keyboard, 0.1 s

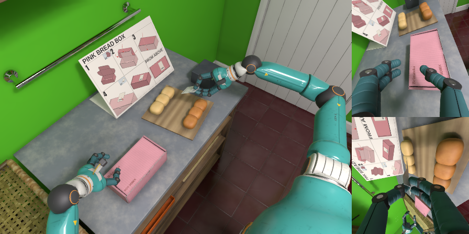R 93 756 729, -80 60 6, 53 74 -41, 0, tips 0 -8 145, 12 4 147, -12 7 146. L -218 768 383, 25 65 72, 74 35 -57, 39, tips 0 29 145, 12 -28 146, -12 -28 146. Base. Camera 916, 0 79 61, 100 0 0

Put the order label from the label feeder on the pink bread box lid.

R> a14 s19
